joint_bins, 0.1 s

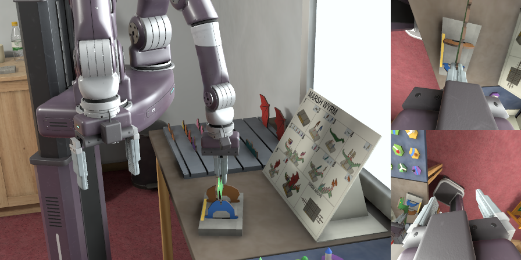R joints 67 7 16 129 0 28 -23, 166 -440 288, 0 0 -100, -71 -71 0, 94. L joints -43 21 65 76 1 18 140, 304 -42 101, 0 -1 -100, 99 13 0, 4. Torso joints 768. Base. Camera 553 -1306 719, -23 91 -35, 97 23 -4

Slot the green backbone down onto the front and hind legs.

128 128 128 128 128 128 128 255 128 130 128 127 128 127 128 0 128 128 128 128
